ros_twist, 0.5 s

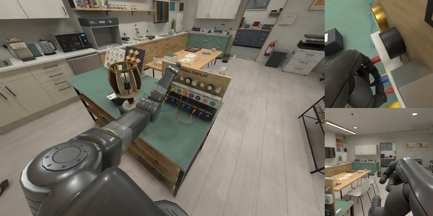R 289 -414 472, 51 71 -48, 77 -14 62, 15, tips 17 26 106, 17 68 108, 7 44 74, -10 40 66, -22 39 60. L 667 471 166, 30 -9 -95, -2 -100 9, 0, tips 18 -36 106, 19 -56 108, 7 -45 62, -10 -43 56, -22 -42 51. Base. Head 37 41. Camera 57 50 613, 60 46 -66, 60 -80 0

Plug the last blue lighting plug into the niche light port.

right_twist: {linear: {x: -0.002, y: 0.000, z: 0.000}, angular: {x: 0.00, y: 0.00, z: 0.00}}
right_gripper: {position: 0.015}
right_thumb: {thumb_x: 0.000, thumb_y: 0.000, thumb_z: 0.000}
right_index: {index_x: 0.000, index_y: 0.000, index_z: 0.000}
right_middle: {middle_x: 0.000, middle_y: 0.000, middle_z: 0.000}
right_ring: {ring_x: 0.000, ring_y: 0.000, ring_z: 0.000}
right_little: {little_x: 0.000, little_y: 0.000, little_z: 0.000}
left_twist: {linear: {x: 0.007, y: -0.002, z: 0.002}, angular: {x: 0.00, y: -0.02, z: 0.02}}
left_gripper: {position: 0.000}
left_thumb: {thumb_x: -0.002, thumb_y: -0.002, thumb_z: -0.001}
left_index: {index_x: 0.000, index_y: 0.000, index_z: 0.000}
left_middle: {middle_x: 0.000, middle_y: 0.000, middle_z: 0.000}
left_ring: {ring_x: 0.000, ring_y: 0.000, ring_z: 0.000}
left_little: {little_x: 0.000, little_y: 0.000, little_z: 0.000}
cmd_vel: {linear: {x: 0.000, y: 0.000}, angular: {z: 0.000}}
head: {pan: 0.00, tilt: 0.00}
